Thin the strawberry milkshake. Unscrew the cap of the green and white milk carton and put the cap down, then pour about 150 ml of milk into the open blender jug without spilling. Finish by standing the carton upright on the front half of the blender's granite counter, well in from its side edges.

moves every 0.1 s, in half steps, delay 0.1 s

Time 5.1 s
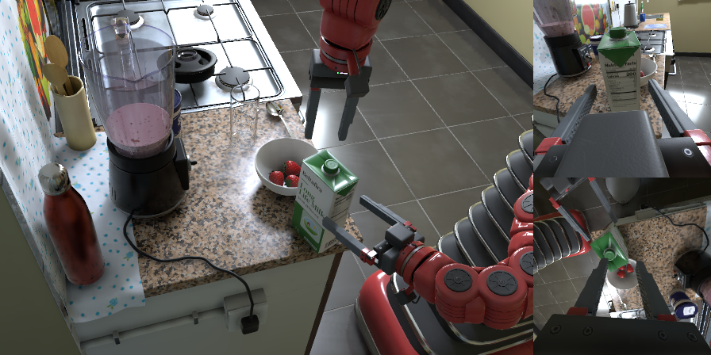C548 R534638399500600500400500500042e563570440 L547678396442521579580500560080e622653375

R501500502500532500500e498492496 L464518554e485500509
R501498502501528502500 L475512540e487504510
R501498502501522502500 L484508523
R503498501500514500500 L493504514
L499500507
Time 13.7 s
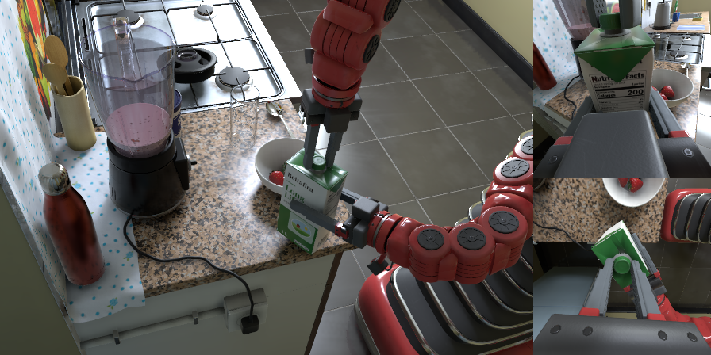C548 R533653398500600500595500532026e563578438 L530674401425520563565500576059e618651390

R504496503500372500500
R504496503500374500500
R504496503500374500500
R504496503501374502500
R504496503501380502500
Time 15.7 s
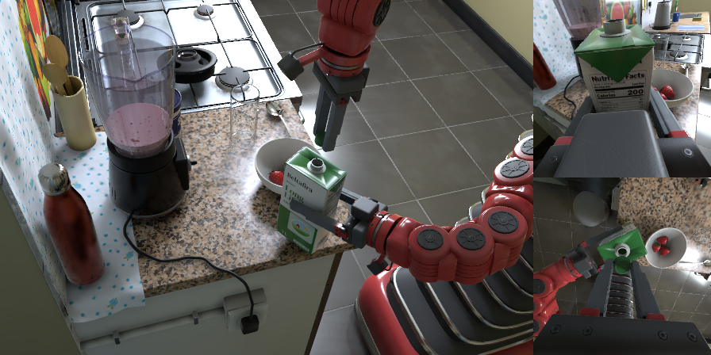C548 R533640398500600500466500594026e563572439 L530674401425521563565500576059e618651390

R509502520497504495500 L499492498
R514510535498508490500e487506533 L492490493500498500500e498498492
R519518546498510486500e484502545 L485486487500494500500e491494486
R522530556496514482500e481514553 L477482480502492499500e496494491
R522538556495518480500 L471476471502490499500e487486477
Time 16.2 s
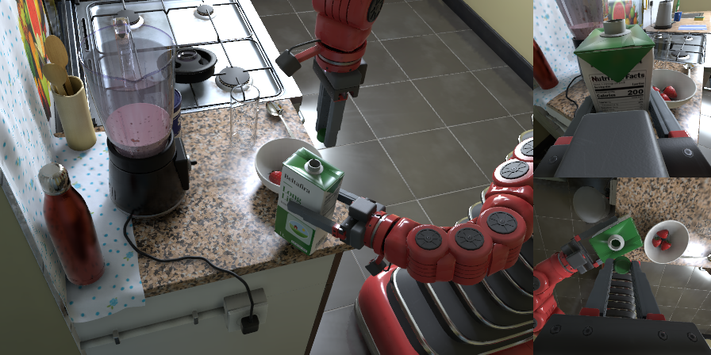C548 R535642404505600499470503595026e562573444 L528674400425521562564500577059e617651389

R521552550495522480500 L467474467500490500500e485484472
R520566539496524482500e485536540 L463470462500488500500e484480470
R517580523498528486500 L464470466500488500500e484480474
R513590514500532491500 L462468465500486500500
R512596501501536497500 L465466468500488500500
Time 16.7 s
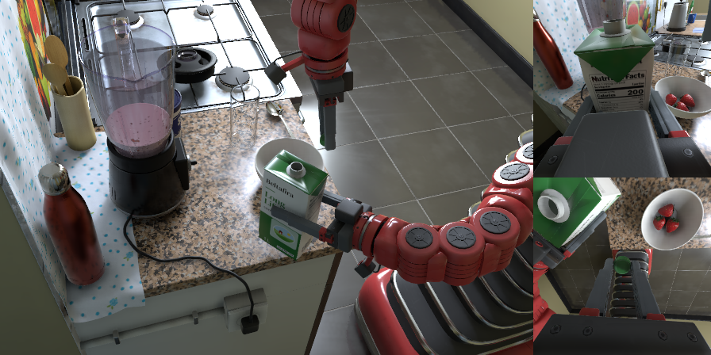C548 R539656414519598494488509599026e558581455 L519669393420521556557499582059e614647384

R513602494503538501500 L462462471501488502500
R509600487505540506500 L462460471501488502500
R508598483507542510500e508524461 L463460473500488500500
R504592480509542514500e510514445 L463460473500488500500
R499586483510540517500e512516439 L464458475500488500500
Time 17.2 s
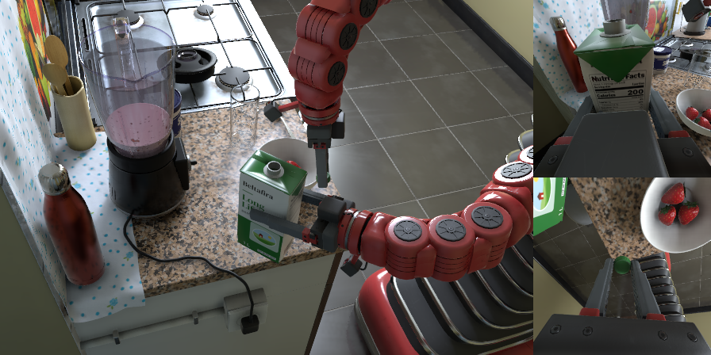C548 R541680412518598491519505598026e559591452 L509663386415521549549499587059e611642379

R494578487513538518500e512526437 L464456475501488502500e481480478
R493574490514534520500e513534434 L464454479501488502500
R493568494513530518500 L463454482499488503500
R493560494509522515500 L464456484498488501500
R497550499507514510500 L463454486498488501500e474474488
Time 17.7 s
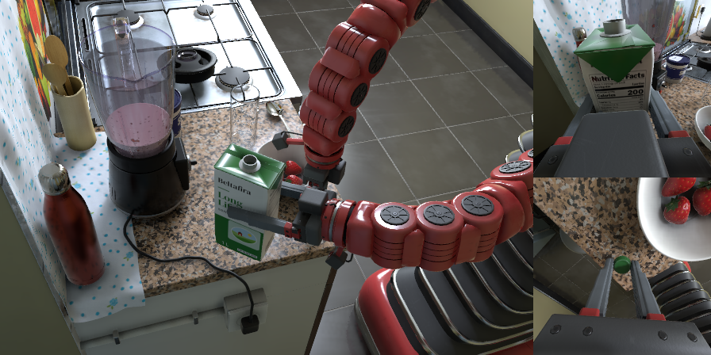C548 R539700409505600497546500589026e561597439 L500654381411521541542499591059e606637375

R498542501503506507500 L463450486498488501500
R502532504 L462448489497486504500
R501520502 L463450491495486503500
R501508502 L465450492491488504500
R503502501 L466452494488488503500e474466497
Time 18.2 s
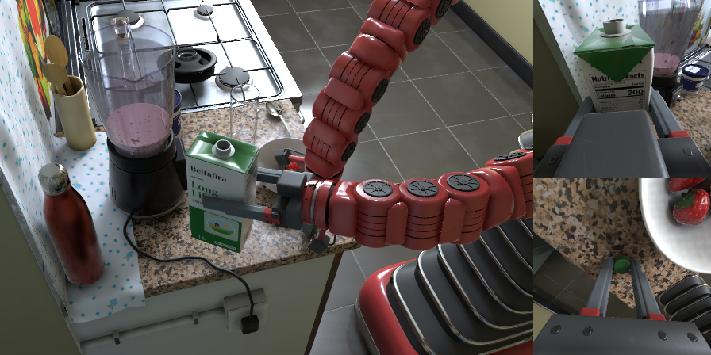C548 R539710409500600500552500586026e562605436 L490645378407521532533501595059e601630373

L465450496485488505500e470472507
R503498501500500500516 L465448501485488505500
L466448503483488506500
L468452502483488506500
Re497502493 L482464500
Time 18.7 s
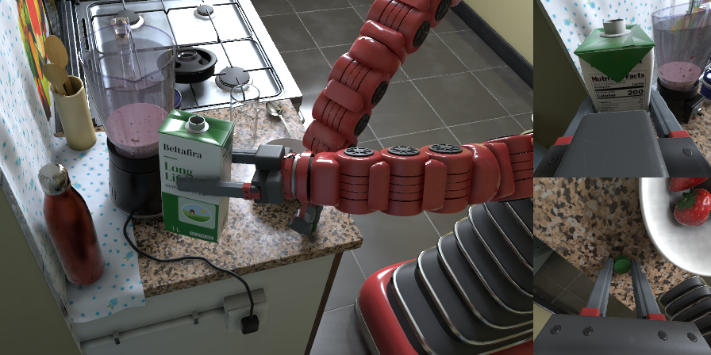C548 R538711409500600500552500585027e562606435 L480636377405521521524513596059e595623374

Re494494483 L496480500495498503500
Re499488478
Re495490476
hold
Re498496481
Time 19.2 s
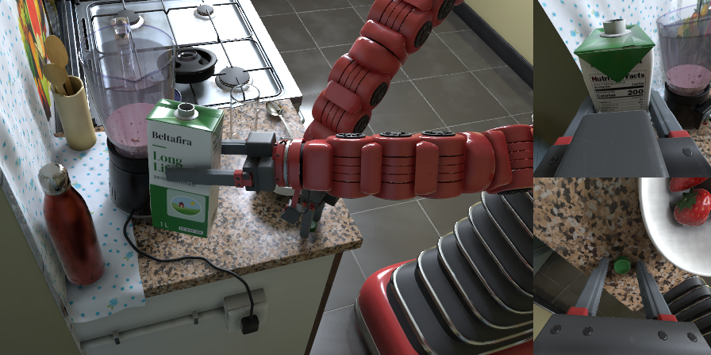C548 R538711409500600500552500586042e562603432 L478632377404521517521518596059e594619374

L504492505
Re500498482
R502496499
Re502502486
hold
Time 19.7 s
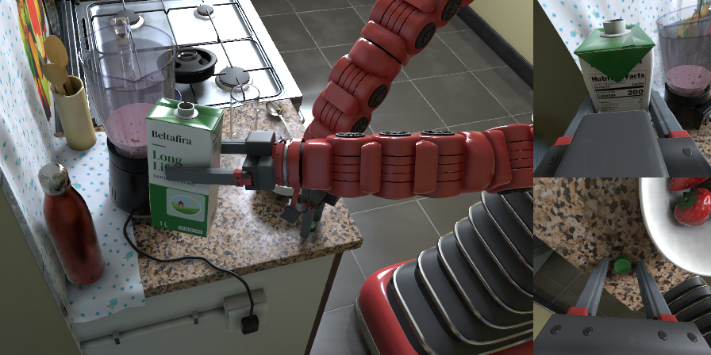C548 R539711409500600500552500585042e562601428 L477632377404521517521518596059e593619374

Re506504489
hold
Re508508489
L506492504498500501500
Re514512491
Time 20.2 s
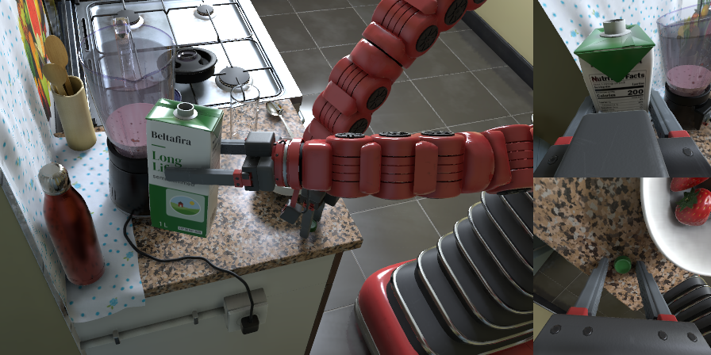C548 R538711409500600500552500585042e562601426 L477632377404521517521518596059e594619374

hold
R504498503e516516492
Re519518493
Re523520493
Re524522495
